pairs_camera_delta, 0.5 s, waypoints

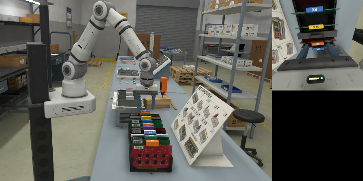R 50 86 1195, -4 97 26, -100 -3 -6, 64. Base. Camera 549, 5 -97 -26

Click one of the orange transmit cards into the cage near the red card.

position x=-2 y=+31 z=+10 rotation rx=+0.0 ry=+0.0 rz=+0.1 | base forward=+0 left=+0 turn_left=+0.0
